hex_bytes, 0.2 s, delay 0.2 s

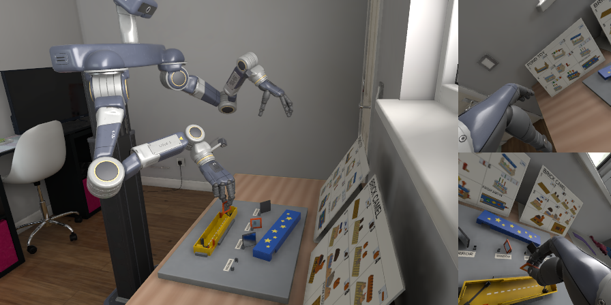R -31 457 912, 7 100 -6, 67 -9 -73, 0, tips 15 39 124, 25 50 125, 7 53 125, -10 42 56, -22 42 51. L 173 252 1285, 0 100 0, -95 0 33, 96, tips 15 12 123, 21 -106 124, 4 -106 125, -13 -107 122, -28 -104 102. Base. Camera 579, -2 30 95, 100 5 0

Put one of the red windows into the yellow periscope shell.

8FB6D582B7E3815671FFF800800800800800800800800800800800800800800800800800800800800800000800800800800800800800800800800800800800800800800800800
